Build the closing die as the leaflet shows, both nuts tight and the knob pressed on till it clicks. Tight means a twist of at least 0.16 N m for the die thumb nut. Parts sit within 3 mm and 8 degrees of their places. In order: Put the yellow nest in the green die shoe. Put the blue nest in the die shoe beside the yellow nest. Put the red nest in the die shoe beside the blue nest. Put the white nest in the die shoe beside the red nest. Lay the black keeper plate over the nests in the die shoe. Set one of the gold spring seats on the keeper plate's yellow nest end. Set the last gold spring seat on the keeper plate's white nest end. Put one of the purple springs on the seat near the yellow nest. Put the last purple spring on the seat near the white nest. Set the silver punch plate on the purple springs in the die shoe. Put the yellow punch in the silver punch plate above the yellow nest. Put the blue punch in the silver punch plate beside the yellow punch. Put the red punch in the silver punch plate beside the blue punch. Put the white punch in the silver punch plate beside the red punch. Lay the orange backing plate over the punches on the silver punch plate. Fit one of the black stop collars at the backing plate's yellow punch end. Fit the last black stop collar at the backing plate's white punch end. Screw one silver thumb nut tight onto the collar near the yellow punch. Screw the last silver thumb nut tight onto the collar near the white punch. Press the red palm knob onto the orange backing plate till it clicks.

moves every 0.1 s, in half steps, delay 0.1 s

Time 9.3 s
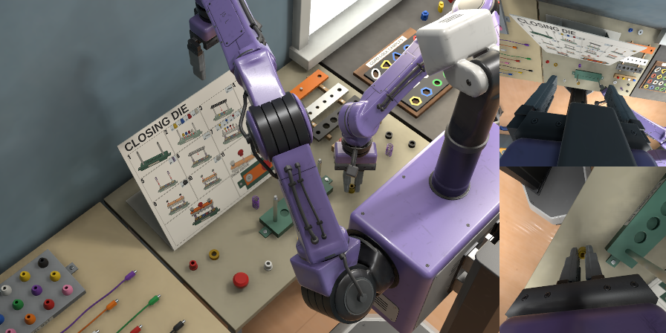C555 R550867494499598483400500503015e613770540 L476769505500600500572500569094e504724427

R396438417500522500500e383464477
R363470418500528500500e352484464
R341496428499530502500e344504451
R334518449499528502500e356524445
R343534468499524502500e373538442
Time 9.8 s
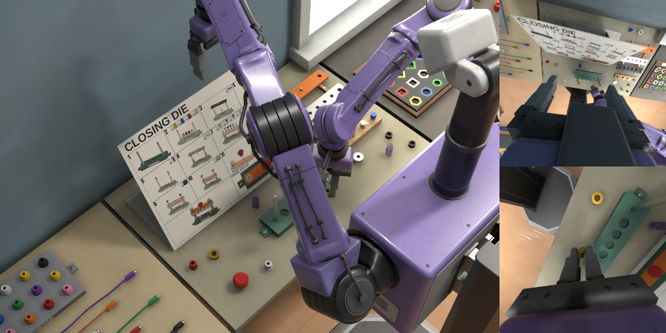C555 R528858482498599484402501518015e588767534 L476769505500600500572500569094e504724427

R381542483499518502500e407542453
R423546492e442540468
R460536498
hold
R495510502499502502500
